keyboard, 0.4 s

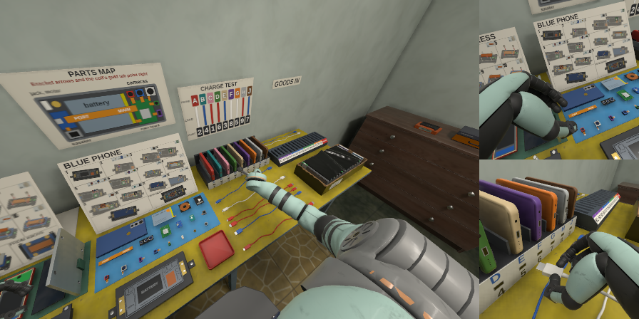R 67 606 577, -43 78 46, 71 -2 70, 5, tips 14 27 91, 15 51 92, 5 37 52. L -431 441 60, 47 82 33, 57 0 -82, 23, tips 13 -21 105, 18 -57 106, 4 -57 105. Base. Head -33 38. Camera 1458, 2 65 76, 100 -3 0

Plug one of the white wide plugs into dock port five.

R> a10 f26 w14 k1 l1 x5
